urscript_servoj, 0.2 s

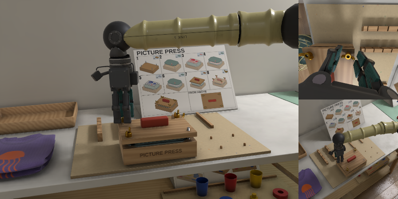R joints 90 7 88 75 91 89 -1, 803 185 111, 0 0 -100, 93 -36 0, 45. Torso joints 585. Base. Camera -13 318 376, 93 -25 -26, -26 -96 -4
servoj([1.5762, 0.1160, 1.5414, 1.3040, 1.5851, 1.5499, -0.0191])
rq_move(152)
set_torso([0.585])
set_base([0.000, 0.000, 0.0000])

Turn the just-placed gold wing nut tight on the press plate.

servoj([1.5728, 0.1142, 1.5438, 1.3034, 1.5794, 1.5510, -0.4453])
set_torso([0.586])
